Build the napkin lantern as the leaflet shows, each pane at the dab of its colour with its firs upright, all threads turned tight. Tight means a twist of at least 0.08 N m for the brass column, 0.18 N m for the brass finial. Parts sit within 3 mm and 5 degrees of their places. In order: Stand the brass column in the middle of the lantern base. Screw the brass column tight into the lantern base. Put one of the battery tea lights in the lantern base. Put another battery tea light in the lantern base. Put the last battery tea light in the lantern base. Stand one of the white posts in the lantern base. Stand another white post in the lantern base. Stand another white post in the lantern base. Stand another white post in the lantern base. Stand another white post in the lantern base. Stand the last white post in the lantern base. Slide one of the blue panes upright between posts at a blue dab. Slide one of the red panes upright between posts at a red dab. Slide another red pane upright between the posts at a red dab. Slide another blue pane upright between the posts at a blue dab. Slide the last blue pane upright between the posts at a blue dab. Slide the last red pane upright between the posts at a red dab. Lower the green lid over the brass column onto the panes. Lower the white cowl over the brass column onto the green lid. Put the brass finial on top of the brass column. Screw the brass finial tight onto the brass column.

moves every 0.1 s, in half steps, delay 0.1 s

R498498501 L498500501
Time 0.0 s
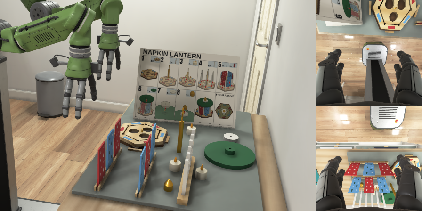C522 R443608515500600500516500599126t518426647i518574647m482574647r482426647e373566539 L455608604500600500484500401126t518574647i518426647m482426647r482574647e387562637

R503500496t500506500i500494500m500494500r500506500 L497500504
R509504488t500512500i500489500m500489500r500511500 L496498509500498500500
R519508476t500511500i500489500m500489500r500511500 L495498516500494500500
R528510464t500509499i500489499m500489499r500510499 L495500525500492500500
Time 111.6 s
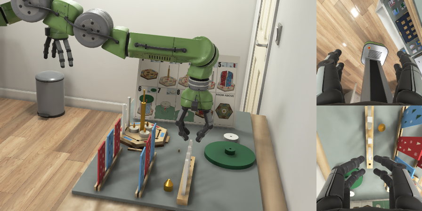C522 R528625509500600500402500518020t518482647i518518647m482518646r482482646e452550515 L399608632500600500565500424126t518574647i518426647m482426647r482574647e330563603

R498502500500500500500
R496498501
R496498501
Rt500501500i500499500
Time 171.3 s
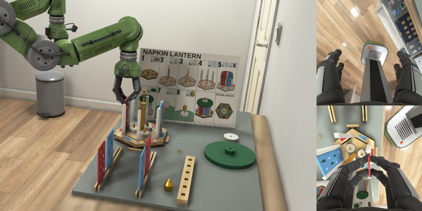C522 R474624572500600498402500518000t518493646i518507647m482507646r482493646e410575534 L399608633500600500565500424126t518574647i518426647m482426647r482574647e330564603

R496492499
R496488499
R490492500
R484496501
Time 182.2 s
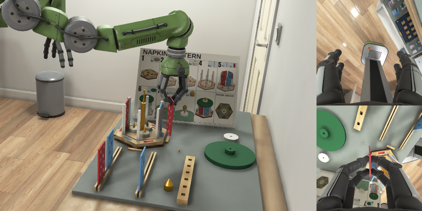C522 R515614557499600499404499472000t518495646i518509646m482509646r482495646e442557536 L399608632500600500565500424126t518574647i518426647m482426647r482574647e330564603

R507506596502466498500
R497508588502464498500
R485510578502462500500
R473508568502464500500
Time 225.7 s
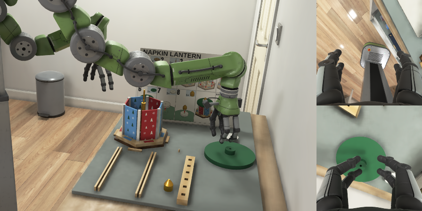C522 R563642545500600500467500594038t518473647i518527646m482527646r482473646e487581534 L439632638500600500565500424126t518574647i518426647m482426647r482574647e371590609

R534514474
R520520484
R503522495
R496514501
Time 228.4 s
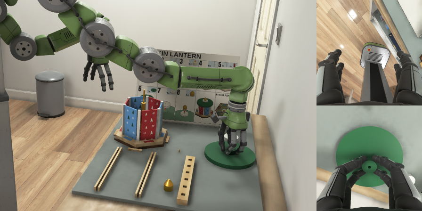C522 R568652542500600500467500594012t518487646i518515647m482517647r482484647e491578533 L439632638500600500565500424126t518574647i518426647m482426647r482574647e371590609

R498496500t500508498i500489496m500492496r500509496
R498488500m500492496
R494474501t500505498
R483448505
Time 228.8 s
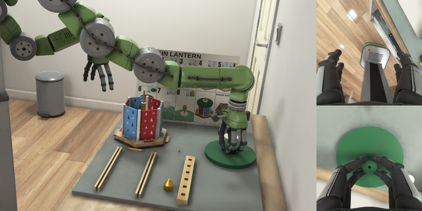C522 R567650542500600500467500594008t519489646i518514646m482515645r482486646e491579533 L440632638500600500565500424126t518574647i518426647m482426647r482574647e371590609

R472422511m500493498
R462398517t499506497i500489496m500492497r500509496
R455386520t499507497i500488496m500491497r500511496
R451378523t500508497i500487495m500489496r500512495
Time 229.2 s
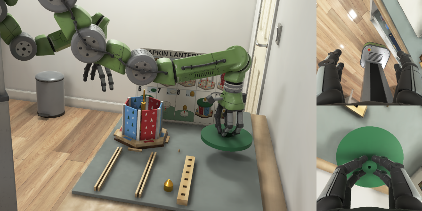C522 R560630545501600500467500594007t519489646i518513646m482515645r482486646e484580534 L439632638500600500565500424126t518574647i518426647m482426647r482574647e371590609

R451378523t500508497
R451378523
R453384521
R458396518
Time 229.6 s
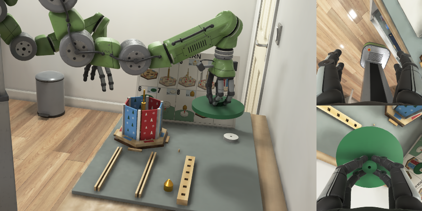C522 R550605549501600500467500594007t519490646i518513646m482515645r482486646e479570536 L439632638500600500565500424126t518574647i518426647m482426647r482574647e371590609

R464414516
R473444511
R485470505
R494488501
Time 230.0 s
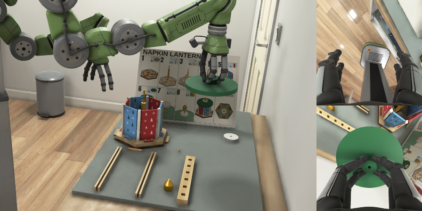C522 R545592552501600500467500594007t519490646i518513646m482515645r482486646e475559536 L439632638500600500565500424126t518574647i518426647m482426647r482574647e371590609

hold
hold
hold
hold
B495506500
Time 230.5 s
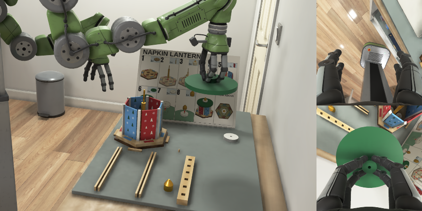C522 R545592552500600500467500594007t519490646i518513646m482515645r482486646e475557536 L440632638500600500565500424126t518574647i518426647m482426647r482574647e371590609

B486516500
B475527499
B467536499
B462542499
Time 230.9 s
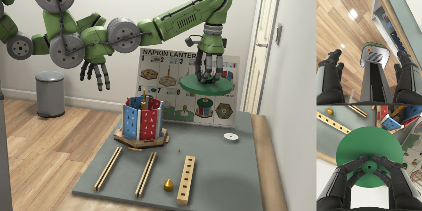C522 R536593554499600500467500594007t519490646i518513646m482515645r482486646e461557541 L431632641499600500565501424126t518574647i518426647m482426647r482574647e357590613

B461544499
B462543499
B466538499
B473530499
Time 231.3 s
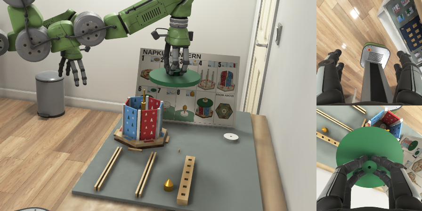C522 R510591563500600500467500594007t519490646i518513646m482515645r482486646e438557548 L405632650500600500565500424126t518574647i518426647m482426647r482574647e335590621

B481520499
B491509500
hold
hold
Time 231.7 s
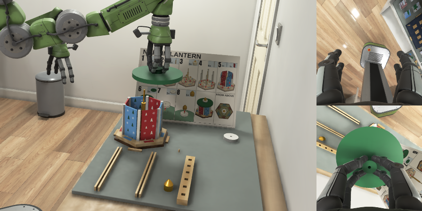C522 R500591566500600500467500594007t519490646i518513646m482515645r482486646e431557551 L395632653501600500565500424126t518574647i518426647m482426647r482574647e328590624

hold
hold
hold
hold
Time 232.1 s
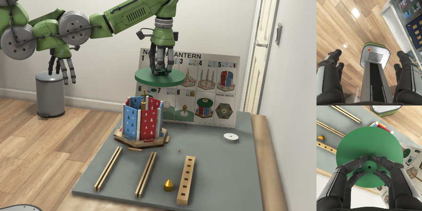C522 R503592565500600500467500594007t519490646i518513646m482515645r482486646e431557551 L398632653500600500565500424126t518574647i518426647m482426647r482574647e328590623

hold
hold
hold
R487508504
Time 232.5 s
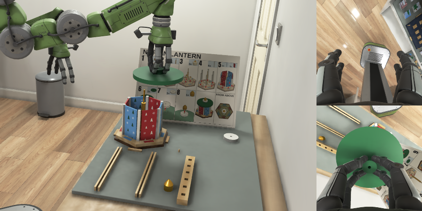C522 R501592566500600500467500594007t519490646i518513646m482515645r482486646e431557551 L396632653500600500565500424126t518574647i518426647m482426647r482574647e328590624

R469516510
R454530515e459524499
R446540518t499507497i501487495m501489496r501511496e451530501
R456536516i501487495m501489496r501511496e462528501
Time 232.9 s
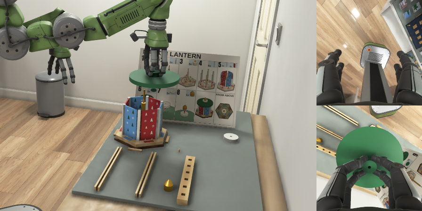C522 R495597568500600500467500594007t519490646i518513646m482515645r482486646e423562550 L396632653500600500565500424126t518574647i518426647m482426647r482574647e328590624

R474522511i501487495m501489496r501511496e482522501 Le502500502
R489512504i501487495m501489496r501512496
R496510501i501488495m501489496r501512496
Ri501488495m501489496r501512496
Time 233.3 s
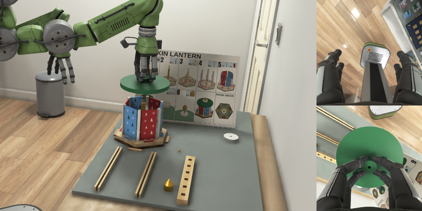C522 R490602570500600500467500594007t519490646i518513646m482515645r482486646e420566551 L396632653500600500565500424126t518574647i518426647m482426647r482574647e328590624

R498500500i501488495m501489496r501512495
Ri501488495m501489496r501512495
Ri501488495m501489496r501512495
R498500498i501487495m501489496r501511495
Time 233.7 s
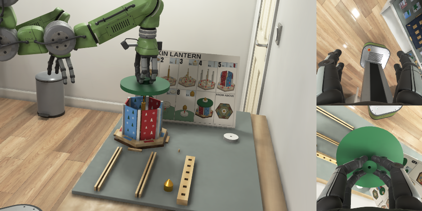C522 R490603570500600500467500594007t519490646i518513646m482515645r482486646e420566551 L396632653500600500565500424126t518574647i518426647m482426647r482574647e328590624

Ri501487495m501489496r501511495
Ri501488495m501489496r501511495
Ri501488495m501489496r501511496
Ri501488495m501489496r501511496
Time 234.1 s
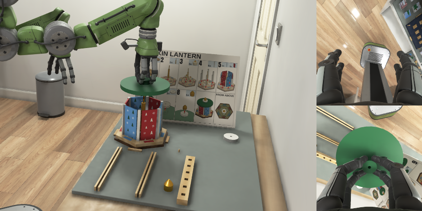C522 R490603570500600500467500594007t519490646i518513646m482515645r482486646e420566551 L396632653500600500565500424126t518574647i518426647m482426647r482574647e328590624

R496502501i502487495m502489496r502511496
R496506499i502488495m502489496r502512496
R496510499i502488495m502489496r502512496
R498510498i502488495m502489496r502512495
R498508498i502488495m502489496r502512495
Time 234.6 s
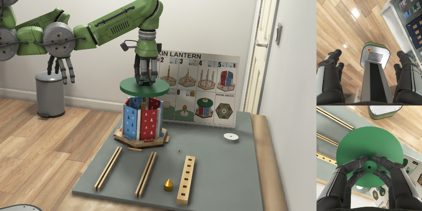C522 R490605570500600500467500594007t519490646i518513646m482515645r482486646e420568550 L396632653500600500565500424126t518574647i518426647m482426647r482574647e328590624

R496508499i502488495m502489496r502512495
R496510499t499507497i502487495m502489496r502511495
R498510498i502487495m502489496r502511495
R498508500i502488495m502489496r502511496
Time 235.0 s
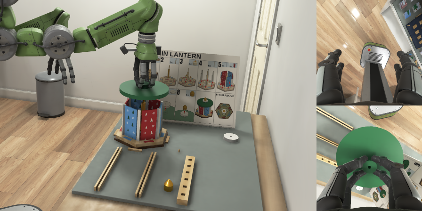C522 R490607570500600500467500594007t519490646i518513646m482515645r482486646e419570550 L396632653500600500565500424126t518574647i518426647m482426647r482574647e328590624

R498508500i502488495m502489496r502511496e496498501
R498508500i502488495m502489496r502511496
R498510498i502488495m502489496r502512496
R498510498i502488495m502489496r502512496
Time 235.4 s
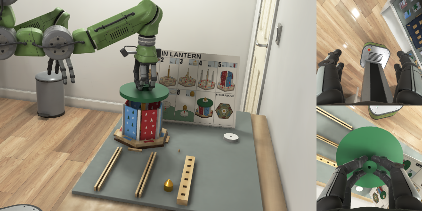C522 R490610570500600500467500594007t519490646i518513646m482515645r482486646e419571550 L396632653500600500565500424126t518574647i518426647m482426647r482574647e328589624

R498510500i502488495m502489496r502512495
R498510500i502488495m502489496r502512495
R498508498i502488495m502489496r502512495e500502498
R498508498i502488495m502489496r502511495e498500498
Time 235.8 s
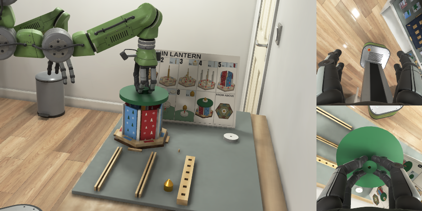C522 R490612570500600500467500594007t519490646i518513646m482515645r482486646e419572550 L396632653500600500565500424126t518574647i518426647m482426647r482574647e328589624

R496510501i502488495m502489495r502511495e496502499
R496510501i502488495m502489495r502511495e498504500
R498508500i502488495m502489496r502511496e498504500
R500510498i502488495m502489496r502511496e500504500
